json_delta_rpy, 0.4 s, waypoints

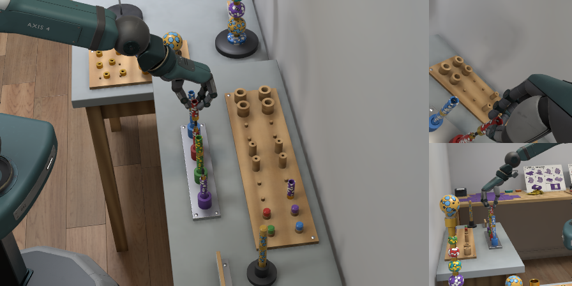R 477 207 168, 0 0 -100, 91 42 0, 7, tips 15 35 124, 24 56 125, 6 58 124. Base. Camera 835 -831 1210, -20 65 -73, 96 27 -2

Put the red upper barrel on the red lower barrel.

{"arm": {"position": {"x": -0.1, "y": -1.5, "z": -17.2}, "rotation": {"roll": -0.1, "pitch": -0.1, "yaw": -0.1}, "grip": 0.00, "thumb": {"thumb_x": 0.7, "thumb_y": 9.6, "thumb_z": -2.9}, "index": {"index_x": -1.4, "index_y": -5.4, "index_z": -1.9}, "middle": {"middle_x": 0.6, "middle_y": -3.8, "middle_z": -1.8}}, "base": {"forward": 0.1, "left": 0.0, "turn_left": 0.0}}
